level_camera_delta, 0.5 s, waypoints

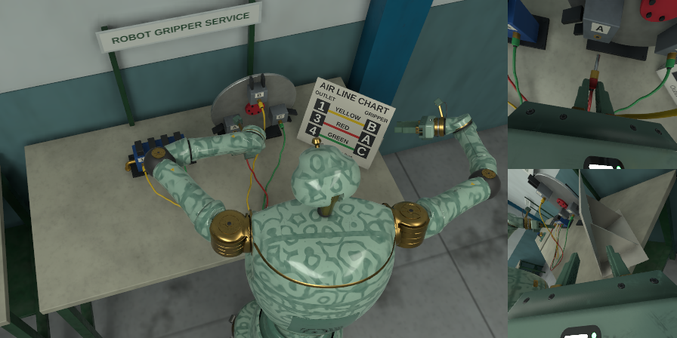R 559 1468 1089, -90 36 24, 40 50 76, 50. L 8 1490 998, -12 89 44, 97 0 25, 13. Base. Camera 1647, 2 85 52, 100 -3 0

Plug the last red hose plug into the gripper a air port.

R500500500 L498515529503497500487 B500500500
